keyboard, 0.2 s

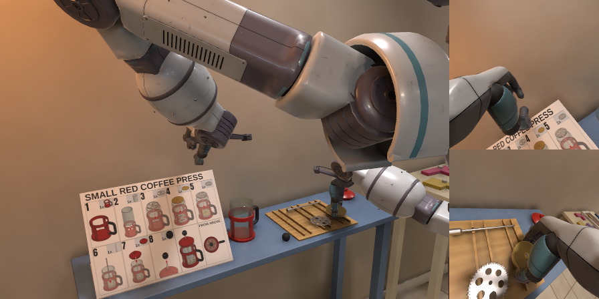R 409 662 1323, -7 100 -3, 33 5 94, 67, tips 21 12 153, 29 100 154, 6 101 155. L -107 353 1105, -30 85 44, 30 52 -80, 12, tips 24 -35 133, 26 -81 135, 8 -54 93. Base. Camera 699, -1 29 96, 100 3 0

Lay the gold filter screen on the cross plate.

R> z5 thumb 0 -4 0 index 0 1 0 middle 0 2 0 L> x1
